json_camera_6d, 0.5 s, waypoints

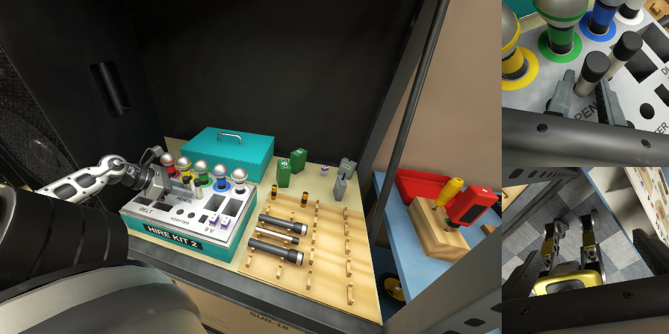R 276 154 89, 0 81 58, 73 40 -56, 110. L -200 74 609, 69 32 65, 44 52 -73, 27. Base. Head 43 35. Camera 1343, 0 -81 -58
{"right": {"position": [0.276, 0.154, 0.089], "rotation": [0.684, -0.426, 0.592, 0.729, 0.398, -0.556], "gripper": 0.110}, "left": {"position": [-0.200, 0.074, 0.609], "rotation": [0.575, -0.788, -0.219, 0.440, 0.524, -0.729], "gripper": 0.027}, "base": [0.000, 0.000, 0.000], "head": [0.754, 0.619]}

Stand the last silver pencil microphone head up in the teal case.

{"right": {"position": [0.276, 0.154, 0.089], "rotation": [0.684, -0.426, 0.592, 0.729, 0.398, -0.556], "gripper": 0.110}, "left": {"position": [-0.218, 0.039, 0.567], "rotation": [0.609, -0.764, -0.214, 0.416, 0.537, -0.734], "gripper": 0.037}, "base": [0.000, 0.000, 0.000], "head": [0.754, 0.619]}
